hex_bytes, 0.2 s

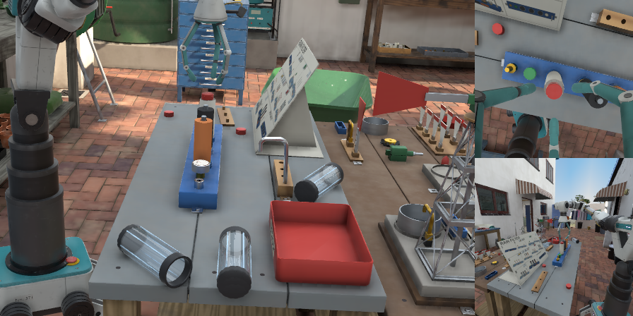R -55 358 1517, 1 100 0, -28 0 -96, 63, tips 0 -38 200, 33 19 199, -33 19 199. Base. Camera 574, 2 36 93, 100 -6 0

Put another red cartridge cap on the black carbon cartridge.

8037FD74C8197F07E6A29800800800800800800800800800800800800
